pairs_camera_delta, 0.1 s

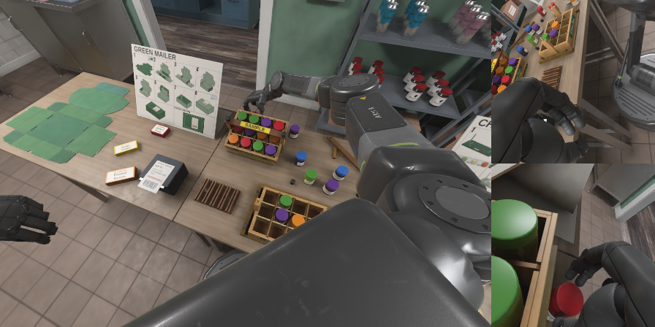R 39 -230 858, -2 54 84, -80 -51 31, 47, tips 15 16 125, 24 78 126, 6 78 126, -10 40 66, -21 39 60. L -440 156 391, 0 56 83, -99 11 -7, 10, tips 15 -34 125, 24 -60 125, 6 -59 125, -10 -40 66, -21 -39 59. Base. Head -27 56. Camera 1460, 0 -56 -83

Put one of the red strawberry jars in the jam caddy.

R: position x=+0 y=+0 z=+0 grip=-6 thumb thumb_x=+0 thumb_y=+5 thumb_z=+0 index index_x=+0 index_y=-6 index_z=+0 middle middle_x=+0 middle_y=-6 middle_z=+0 ring ring_x=+0 ring_y=+0 ring_z=+0 little little_x=+0 little_y=+0 little_z=-1 | L: position x=+0 y=+0 z=+0 rotation rx=+0.1 ry=+0.0 rz=+0.0 grip=-1 thumb thumb_x=+0 thumb_y=-1 thumb_z=+0 middle middle_x=+0 middle_y=+0 middle_z=+0 little little_x=+0 little_y=+0 little_z=+0 | base forward=+0 left=+0 turn_left=+0.0
